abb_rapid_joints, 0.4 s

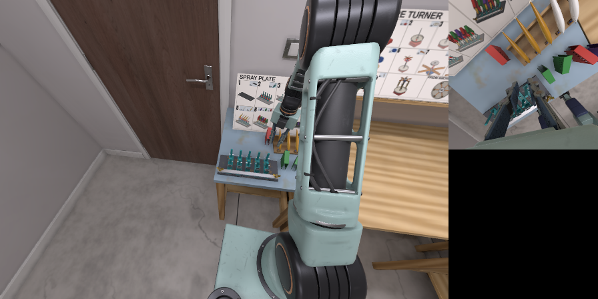R joints -14 38 -17 103 16 41 8, 522 7 128, -1 1 -100, -35 -94 0, 24. Torso joints 434. Base. Camera -9 149 741, 58 11 -81, 19 -98 0
MoveAbsJ [-13.6,38.2,-16.8,103.3,16.3,41.2,8.1], vmax, fine, tool0;
g_MoveTo 24.2;
Set_torso [434.1];
Set_base [0.0,0.0,0.0];

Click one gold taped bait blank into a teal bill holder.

MoveAbsJ [-1.6,43.9,-12.2,92.4,12.1,45.2,-19.2], vmax, fine, tool0;
Set_base [0.0,-0.1,0.0];
